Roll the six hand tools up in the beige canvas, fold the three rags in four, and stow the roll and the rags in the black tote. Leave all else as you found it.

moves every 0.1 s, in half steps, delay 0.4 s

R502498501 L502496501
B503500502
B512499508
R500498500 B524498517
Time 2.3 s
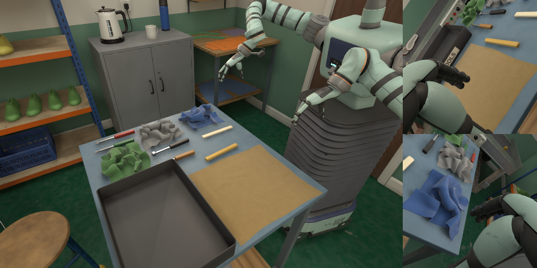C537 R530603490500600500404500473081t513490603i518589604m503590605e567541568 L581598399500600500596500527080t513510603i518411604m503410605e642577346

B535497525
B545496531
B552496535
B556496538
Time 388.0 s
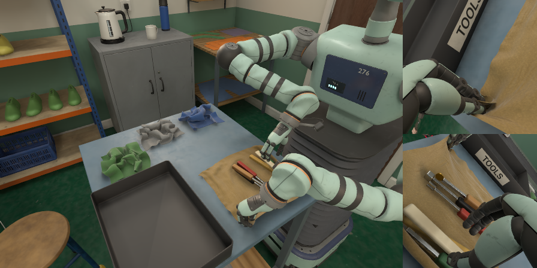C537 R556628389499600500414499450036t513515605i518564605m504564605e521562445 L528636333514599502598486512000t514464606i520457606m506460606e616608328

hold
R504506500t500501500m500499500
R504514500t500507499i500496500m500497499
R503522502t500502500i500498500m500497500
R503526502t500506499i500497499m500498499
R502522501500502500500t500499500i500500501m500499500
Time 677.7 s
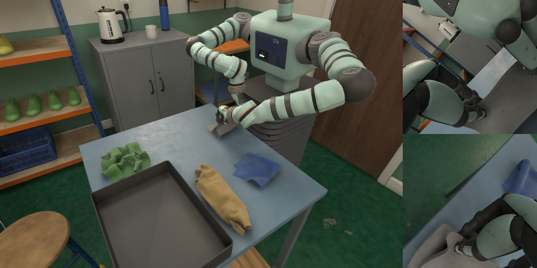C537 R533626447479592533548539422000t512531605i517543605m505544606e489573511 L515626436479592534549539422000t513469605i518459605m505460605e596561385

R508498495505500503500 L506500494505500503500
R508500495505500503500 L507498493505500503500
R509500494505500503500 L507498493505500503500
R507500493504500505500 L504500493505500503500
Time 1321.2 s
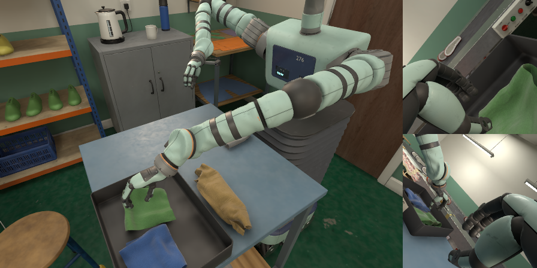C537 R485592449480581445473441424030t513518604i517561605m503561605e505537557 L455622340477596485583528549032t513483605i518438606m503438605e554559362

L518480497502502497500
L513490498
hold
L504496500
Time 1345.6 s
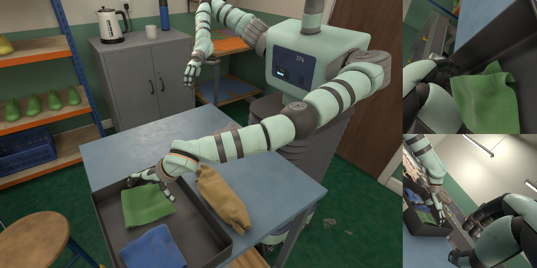C537 R485592449480581445473441424030t513518604i517561605m503561605e505537557 L460633353488598485592505461080t513530590i518391591m503391592e555574363

L511496505497514501500t500498501i500501501
L511496502497514501500i500499500
L511496502500512500500t500497502i500503501m500502501
L511496505500512500500t500499501i500501501m501500500
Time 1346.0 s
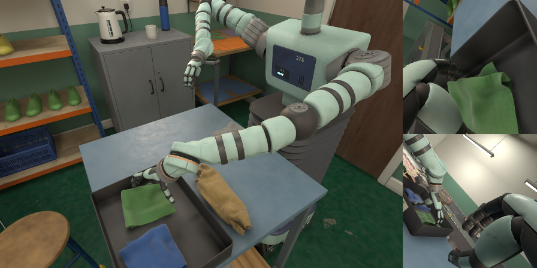C537 R485592449480581445473441424030t513518604i517561605m503561605e505537557 L461633353487598485588504453080t513526594i518398596m503397597e556575362

L511496505498512499500t500497502i500503502m500502501
L511496505497512501500t500499500i500499500m500499499
L510496504497512501500
L510496504498512499500t500501499
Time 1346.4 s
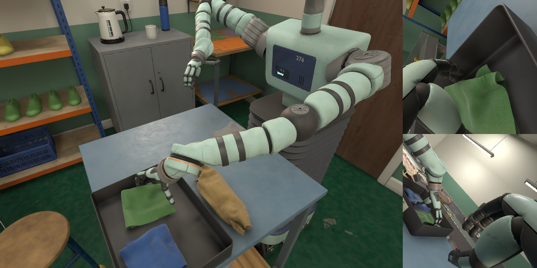C537 R485592449480581445473441424030t513518604i517561605m503561605e505537557 L462633354485598485582504443080t513523596i518400597m503399599e556576362

L510496504500510500500
L508496503500508500500t500501500
L508496503
hold
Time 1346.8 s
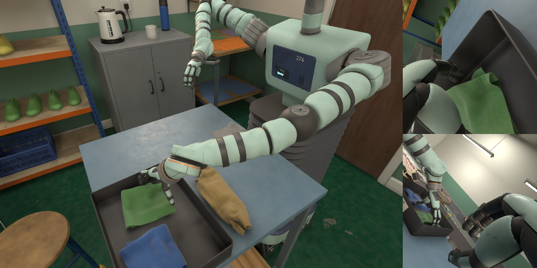C537 R485591449480581445473441424030t513518604i517561605m503561605e505537557 L463633354484598485577502436080t513522596i518399597m503399598e556576363

hold
hold
hold
L504504500
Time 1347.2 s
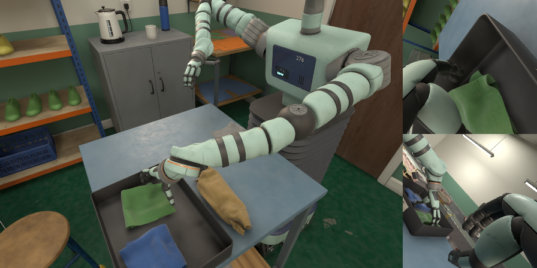C537 R485592449480581445473441424030t513518604i517561605m503561605e505537557 L464633355484598485574502433080t513523596i518399597m503398598e555577364

L504510500
L506514501
L506514501
L506512501
L507508500
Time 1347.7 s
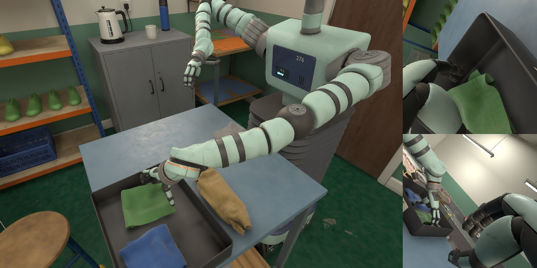C537 R485591449480581445473441424030t513518604i517561605m503561605e505537557 L464634355484598486574502433080t513523596i518399597m503398598e555577365

L506506501
L506506501
L507506504e500502504
L510504504e505504492
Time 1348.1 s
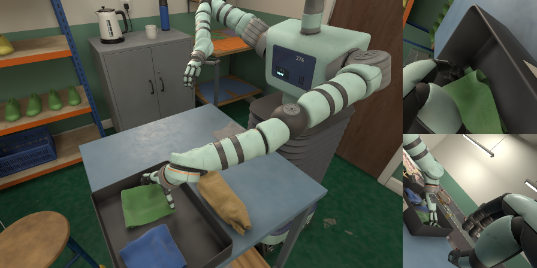C537 R485592449480581445473441424030t513518604i517561605m503561605e505537557 L464638355484598486574502433080t513523596i518399597m503398598e552579369

Le505504496
hold
hold
hold
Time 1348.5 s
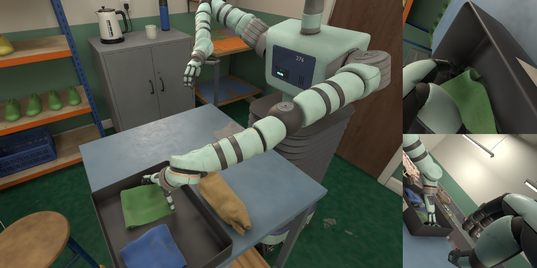C537 R485592450480581445473441424030t513518604i517561605m503561605e505537557 L464640355484598485574502433080t513523596i518399597m503398598e551579371

L506498501
L506500501
L506500501t501500500
L506502501
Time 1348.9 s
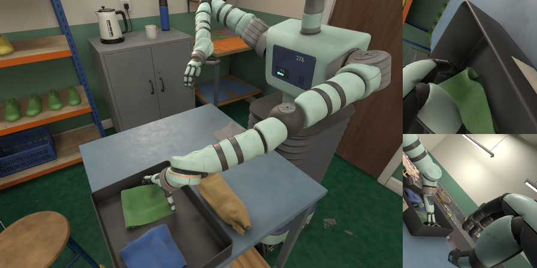C537 R485591449480581445473441424030t513518604i517561605m503561605e505537557 L464640355484598485574502433080t512523596i518399597m503398598e552579370

hold
Lt502499500
hold
hold
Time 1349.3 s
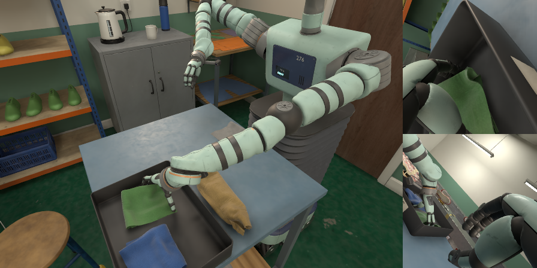C537 R485591450480581444473441424030t513518604i517561605m503561605e505537557 L464640355484598485574502433080t512523596i518399597m503398598e551579373

L508500498t501495503i500507504m500505503
L509500496t501489507i500512507m500510507e510502485
L510500495t501493505i500504502m500501500
L510500495t501488505i500508503m500502500
L510502495t501476507i500517506m500510503
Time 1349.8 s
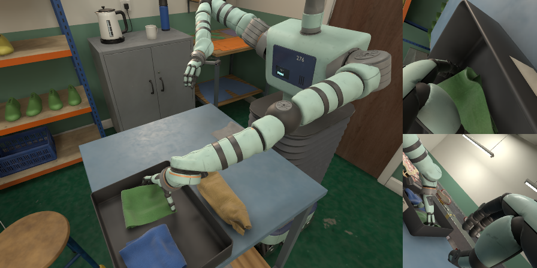C537 R485591449480581445473441424030t513518604i517561605m503561605e505537557 L464640355484598485574501433080t512522596i517398597m503399598e550579373

L510502495t501474506i500518506
L512502496
L512504496t502484503i501511503m500505502
Lt503493502i501506502
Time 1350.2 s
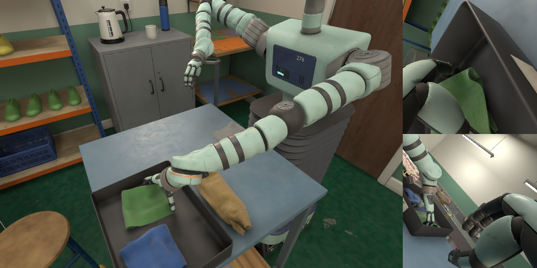C537 R485591450480581444473441424030t513518604i517561605m503561605e505537557 L465639354484598485574501433080t511514601i517408602m503406602e552579369

Lt503499501i501502501m500500501
Lt502503500i501500500
Lt502501500i501502500m500502500
Lt502502500i501501500
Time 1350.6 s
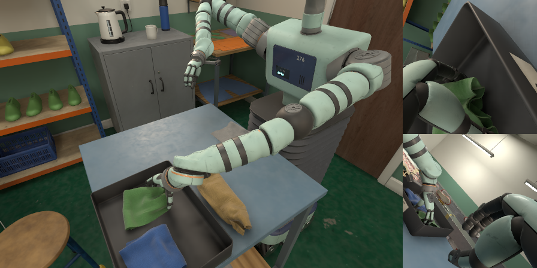C537 R486591450480581444473441424030t513518604i517561605m503561605e505537557 L466638353484598485574502433068t510497605i517419606m504415605e554578365

Lt503503500i501500500
Lt503504500
Li501499500m500499500
Lt503504499
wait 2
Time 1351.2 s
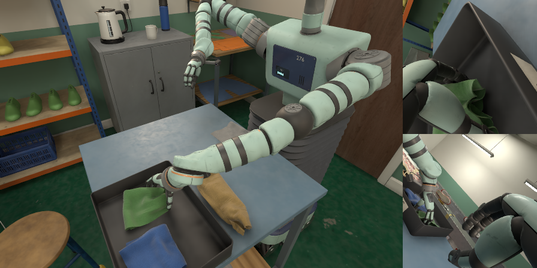C537 R485591450480581444473441424030t513518604i517561605m503561605e505537557 L466638353484598485574502433068t510499606i517419606m504417606e554578365

L507506500
hold
L507504500
L507498500
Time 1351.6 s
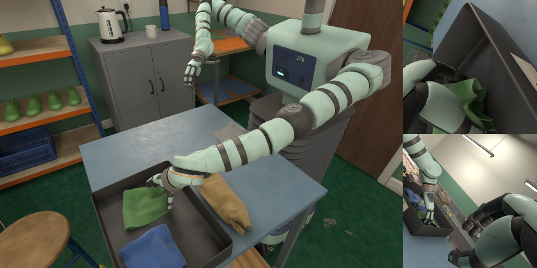C537 R485591450480581444473441424030t513518604i517561605m503561605e505537557 L466638353484598485574502433071t510502605i517418606m504416606e554578365

L507492500t502501500
L506486501
L506480501e504500493
L506478501
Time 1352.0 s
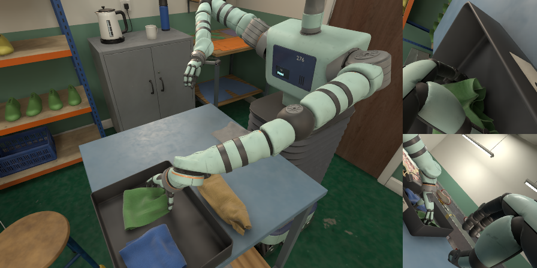C537 R485591449480581444473441424030t513518604i517561605m503561605e505537557 L466638353484598485574502433073t510503605i517418606m504416606e555578364

L506480501
L504482500
L504484500502498501500
L506482501502494501500t501502500i500498500
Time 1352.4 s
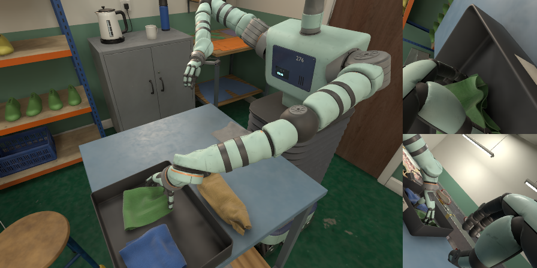C537 R485591449480581445473441424030t513518604i517561605m503561605e505537557 L466636353484598485574502433073t512503605i518418606m504416606e557577362

L506482501502494501500t501508498i500492498m500494499
L506482501504492500500m500493499
L505482503506490501500
L503484502506488501500
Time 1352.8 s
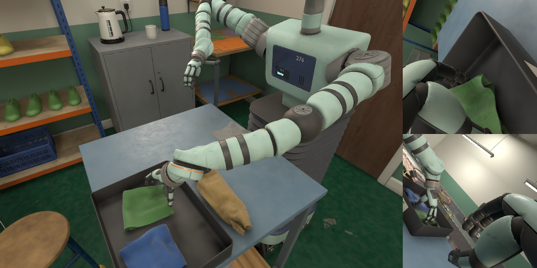C537 R485591449480581444473441424030t513518604i517561605m503561605e505537557 L466633353484598486574503433073t512503605i518418606m504416606e558575360

L504486500506488501500t500501500
L504484500506488501500
L505484503506488501500
L505484503506490501500
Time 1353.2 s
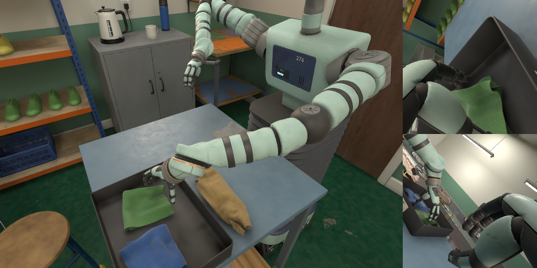C537 R485591449480581444473441424030t513518604i517561605m503561605e505537557 L466630353484598487579505438080t513510603i518411604m503410605e560573356

L503484502506490501500
L504486500504490500500
L503490502503494502500
L503494502502498501500
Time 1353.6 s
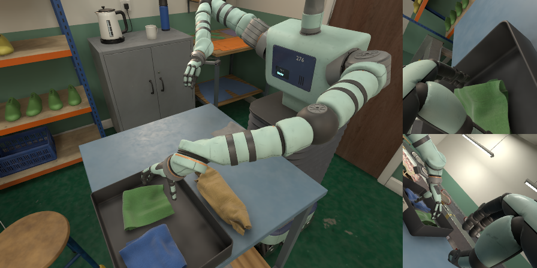C537 R485591449480581445473441424030t513518604i517561605m503561605e505537557 L466627353484598490584508446080t513512603i518410604m503409605e562571353

hold
hold
hold
hold
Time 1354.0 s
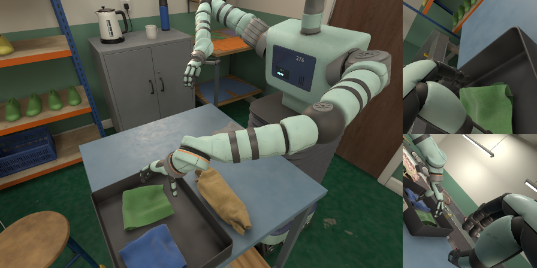C537 R485591449480581445473441424030t513518604i517561605m503561605e505537557 L466625354484598493587511452080t513512603i518410604m503409605e564569352

hold
hold
Lt500499500m500501500
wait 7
L503498499500496500500t500491501i500504501m500505500
L503498499502490501500t500485501i500510501m500511500
L501500498503486499500t500484501i500512501m500513501
L501500498503484499500t500486500i500512500m500513500
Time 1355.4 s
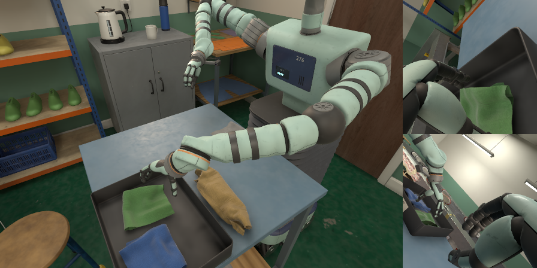C537 R485591449480581445473441424030t513518604i517561605m503561605e505537557 L466625354484598493587511452080t513510603i518410604m503410605e564569352

L500500500503482499500t500487500i500512500m500512500e495486504
L500500500503480499500t500488500i500512500m500512500
L501502498503480499500t500495500i500512500m500512500
L501502498503482499500t500497500i500507500m500507500
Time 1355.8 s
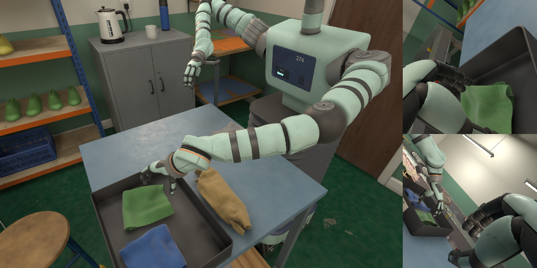C537 R485591449480581445473441424030t513518604i517561605m503561605e505537557 L466625353485599493590511458064t513497604i518420605m504420605e564568351

L501502498503482499500t500498500i500505500m500505500
L501502498503482499500t500497500i500504500m500503500
L500500500502482501500t500497500
L500500500502480501500t500496499i500504499
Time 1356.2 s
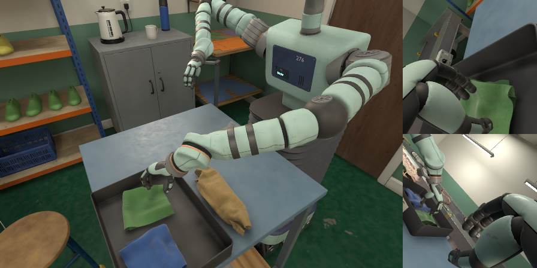C537 R485591449480581445473441424030t513518604i517561605m503561605e505537557 L465626353486599493595511472036t513484604i518435605m504435605e563565352

L501502498503480499500t500499500i500501500
L501502498503482499500t500496499i500503499m500502499
L500500500503482499500t501490498i500507499m500504499
L501502498503480499500t500501500i500498500m500500501e482484522
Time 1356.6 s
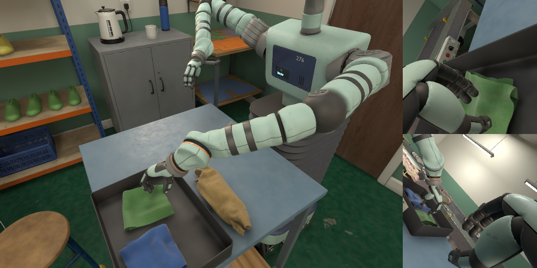C537 R485591449480581445473441424030t513518604i517561605m503561605e505537557 L465627353487599493598512486028t513481604i518441605m504441605e562561353

L501502498503480499500t499504501m500499501
L500502500503482499500i500495501
L501500498503482499500m500499500
L503500499501480498500
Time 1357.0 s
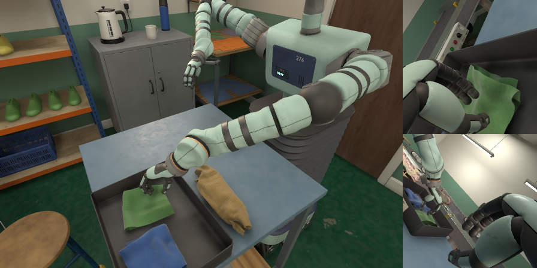C537 R485592449480581445473441424030t513518604i517561605m503561605e505537557 L464628352489599494599511501019t513476603i518445605m504443604e559558356

L503502499501480498500
L501502498503482499500e491510511
L501502498503482499500e495518504
L501502498503480499500
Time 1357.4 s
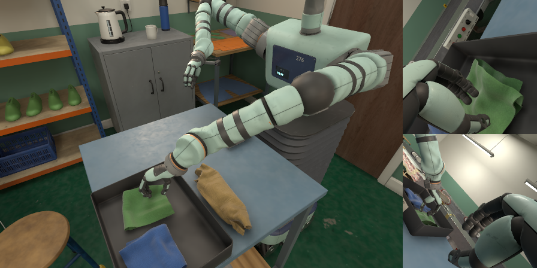C537 R485592449480581445473441424030t513518604i517561605m503561605e505537557 L463629352490599495598511515025t513480604i518441605m504442605e556554360

L501502498503482499500
L503502499502484501500
L503504499502490501500
L503506499500494500500
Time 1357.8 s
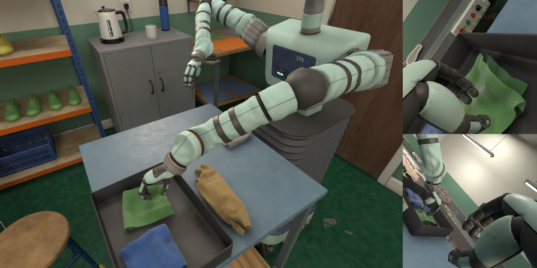C537 R485592449480581445473441424030t513518604i517561605m503561605e505537557 L463630351492600495595509530026t513480604i518441605m504441605e554554363

L504510500
L504512500
L504512500
L504512500
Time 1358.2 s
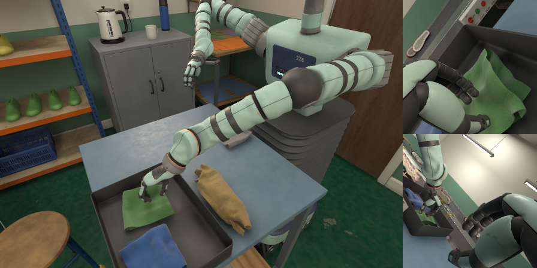C537 R485592450480581444473441424030t513518604i517561605m503561605e505537557 L462632351492600496591508541026t513480604i518441605m504441605e552555366

L504512500
L504510500
L504504500
hold
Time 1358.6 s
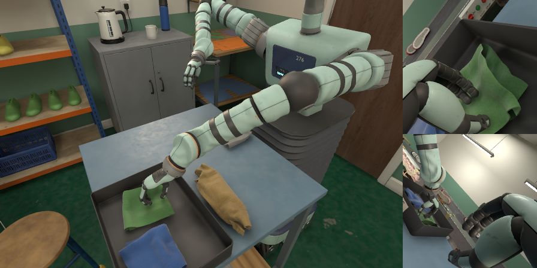C537 R485592449480581445473441424030t513518604i517561605m503561605e505537557 L462635351493600496590508542026t513480604i518441605m504441605e552558366

hold
hold
hold
L499500497500498500500t501501501
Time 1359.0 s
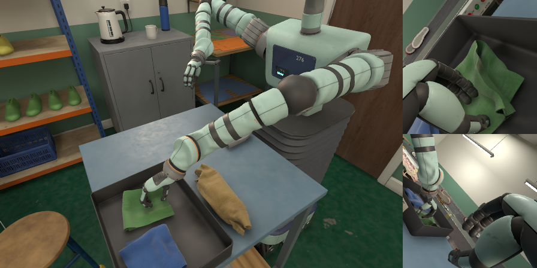C537 R485591449480581444473441424030t513518604i517561605m503561605e505537557 L462637351493600496590508542026t512480604i518441605m504441605e552559366

L496500495500496500500
L494500494499494502500
L493500493501494503500t501499500
L490500494501494503500
L491500492499494502500t501498500
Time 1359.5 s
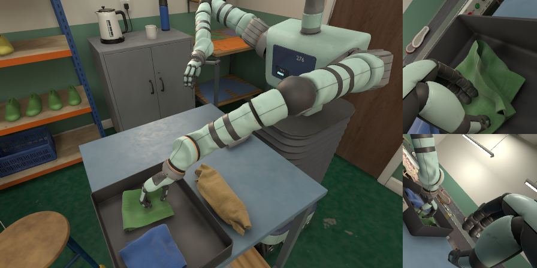C537 R485591449480581445473441424030t513518604i517561605m503561605e505537557 L462637350493600496590508543027t512481605i518441605m504441605e551560367

L491500492496496502500
L491500492498496503500
L493500493499494502500t500498499
L493500493499494502500
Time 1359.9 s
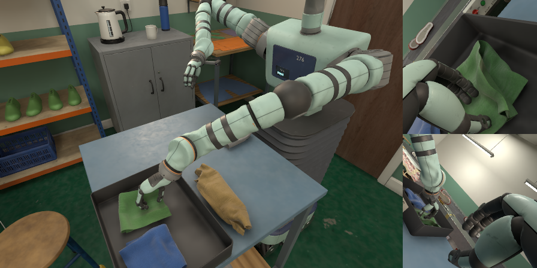C537 R485591449480581445473441424030t513518604i517561605m503561605e505537557 L459637349492600496588509547027t513481605i518441605m504441605e550563368

L492500495498494503500
L494498494
L499498497499498502500
Lt500501500
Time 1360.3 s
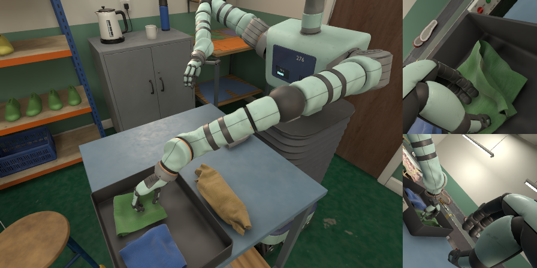C537 R485591449480581445473441424030t513518604i517561605m503561605e505537557 L456637347491599494586510551025t513479604i518441605m504441605e549570373

hold
hold
L506490501t499501501
L506482501
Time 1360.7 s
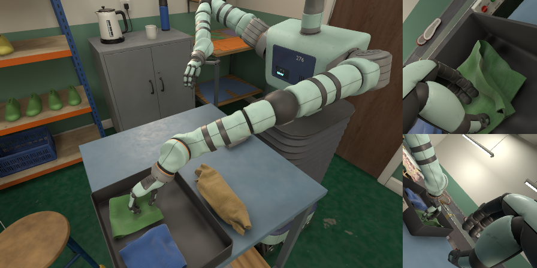C537 R485591449480581444473441424030t513518604i517561605m503561605e505537557 L454637346490599493584512552025t513479604i518441605m504441605e548573376

L506478501
L509474501
L511472502
L509472501
L511474502500502500500
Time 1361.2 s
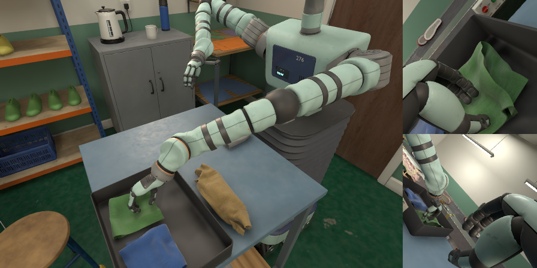C537 R485592449480581445473441424030t513518604i517561605m503561605e505537557 L454636346490599493584512552026t512480605i518441605m504441605e548571375

L513472501500504500500
L521468501500506500500
L527462498502508501500
L530460497502508501500
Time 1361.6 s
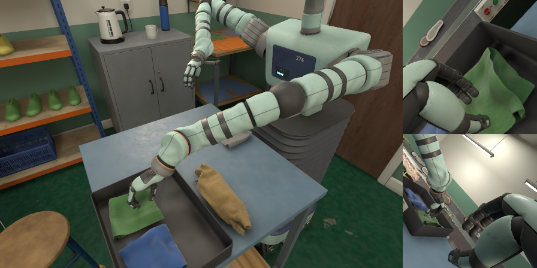C537 R485591449480581444473441424030t513518604i517561605m503561605e505537557 L455631347490599493584512552026t512480605i518441605m504441605e549565372

L529460499499510502500
L528462501499510502500e519458481
L526466500500508500500e518464486
L522472499500508500500
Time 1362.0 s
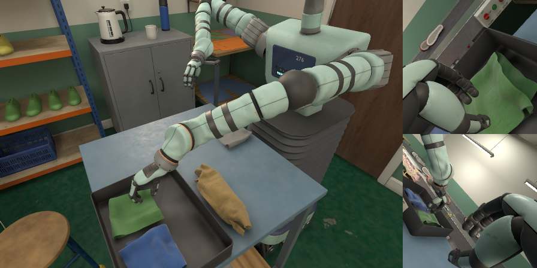C537 R485592449480581444473441424030t513518604i517561605m503561605e505537557 L458625346489599494587512549026t512480605i518441605m504441605e552555366

L517480499
L510486499
hold
hold
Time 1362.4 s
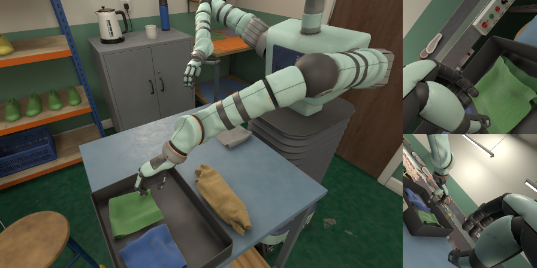C537 R485591449480581444473441424030t513518604i517561605m503561605e505537557 L463617346488599494589514543026t512480605i518441605m504441605e557544361

hold
hold
hold
L504500500
